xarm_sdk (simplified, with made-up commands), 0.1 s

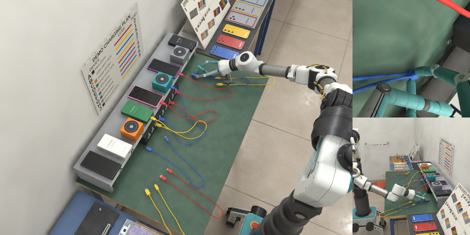R 655 -532 13, 82 20 -54, 52 13 84, 39, tips 0 53 154, 12 6 201, -10 5 201. Base. Camera 223 572 1385, 25 -49 -83, -90 -44 -1
arm.set_servo_cartesian([655.5, -532.3, 13.3, 122.6, 0.0, 104.1])
arm.set_gripper_position(191)
arm.move_thumb(0.0, 53.5, 154.0)
arm.move_index(12.3, 5.7, 200.9)
arm.move_middle(-9.9, 5.3, 200.6)
base.move(0.0, 0.0, 0.0)

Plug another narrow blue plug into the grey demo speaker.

arm.set_servo_cartesian([655.5, -532.2, 12.9, 122.7, 0.0, 104.1])
arm.set_gripper_position(208)
arm.move_index(15.2, 7.6, 200.8)
arm.move_middle(-12.2, 6.7, 200.1)
base.move(0.1, -0.1, 0.0)
